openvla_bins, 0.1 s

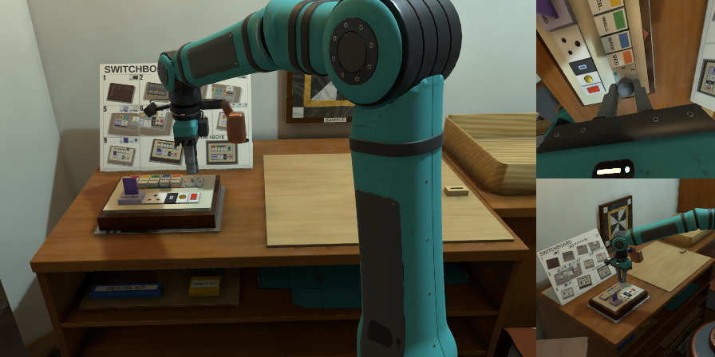R -178 -30 1034, 2 89 46, -3 -46 89, 27. Camera 1318, -1 -89 -46

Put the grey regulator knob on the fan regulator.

128 129 128 128 128 128 0
